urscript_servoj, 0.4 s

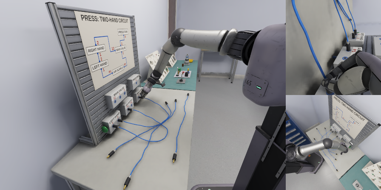R joints 108 39 -23 70 -101 59 -4, 495 -439 59, 51 -18 -84, 34 94 0, 0, tips 15 33 104, 14 44 105, 6 37 60, -8 34 53. Torso joints 824. Base. Camera 437 380 479, 6 -90 -44, -100 -3 -8
servoj([1.8781, 0.6769, -0.3987, 1.2243, -1.7557, 1.0232, -0.0746])
rq_move(255)
set_thumb([0.015, 0.033, 0.104])
set_index([0.014, 0.044, 0.105])
set_middle([0.006, 0.037, 0.060])
set_ring([-0.008, 0.034, 0.053])
set_torso([0.824])
set_base([0.000, 0.000, 0.0000])

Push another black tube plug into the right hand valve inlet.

servoj([1.8418, 0.6749, -0.3822, 1.1589, -1.7522, 1.0296, -0.0382])
set_thumb([0.013, 0.033, 0.104])
set_index([0.014, 0.043, 0.104])
set_middle([0.005, 0.037, 0.058])
set_ring([-0.008, 0.035, 0.051])
set_base([0.000, 0.000, 0.0001])
